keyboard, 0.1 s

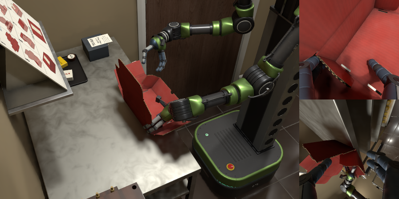R 7 1086 1230, -28 49 -82, 76 64 12, 80, tips 0 -49 146, 12 48 146, -12 48 147. L 13 1123 901, -60 78 15, 48 21 85, 88, tips 0 53 145, 12 -52 147, -12 -52 147. Base. Camera 2013, 0 74 68, 100 0 0

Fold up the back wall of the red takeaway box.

R> a6 f4 s6 k1 e1 l1 L> x2
